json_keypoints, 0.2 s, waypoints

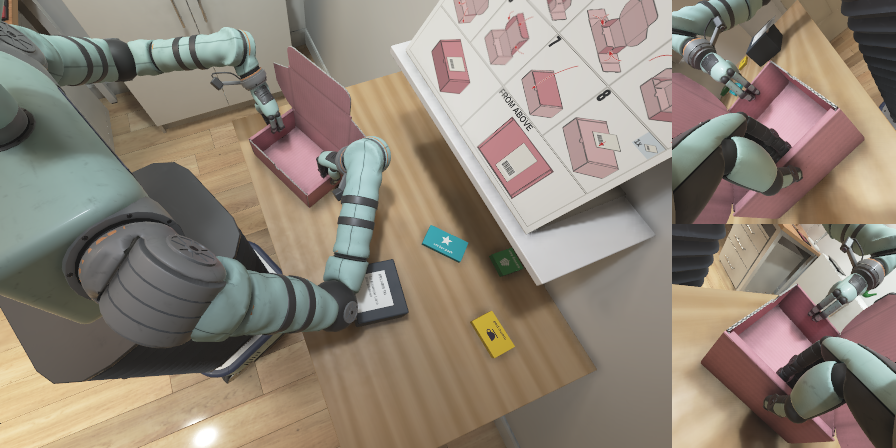R 432 -111 798, -1 0 -100, 1 100 0, 8, tips 13 27 104, 18 48 107, 2 48 106. L 431 108 799, 0 0 -100, 0 100 0, 4, tips 13 -32 104, 19 -48 105, 4 -49 105. Base. Camera 147 -422 1506, 27 27 -92, 72 -70 1
{"right": {"points": [432.4, -110.9, 917.7, 431.4, -125.1, 797.7, 431.6, -96.8, 797.7], "thumb": [12.7, 27.1, 104.5], "index": [18.1, 47.9, 106.5], "middle": [1.8, 48.1, 105.5]}, "left": {"points": [430.4, 108.6, 918.9, 430.6, 120.3, 798.9, 430.5, 96.6, 798.9], "thumb": [13.4, -31.9, 103.9], "index": [18.6, -47.9, 105.0], "middle": [4.3, -48.6, 104.8]}, "base": [0.0, 0.0, 0.000]}

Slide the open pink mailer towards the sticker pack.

{"right": {"points": [432.3, -110.8, 917.4, 431.3, -130.5, 797.5, 431.5, -91.4, 797.4], "thumb": [12.6, 20.1, 103.5], "index": [18.1, 57.9, 105.5], "middle": [1.8, 56.1, 104.5]}, "left": {"points": [430.2, 108.9, 919.0, 430.5, 118.8, 799.0, 430.4, 98.8, 799.0], "thumb": [16.9, -60.3, 88.7], "index": [16.1, -28.1, 95.3], "middle": [4.2, -38.8, 100.1]}, "base": [0.1, 0.0, 0.000]}
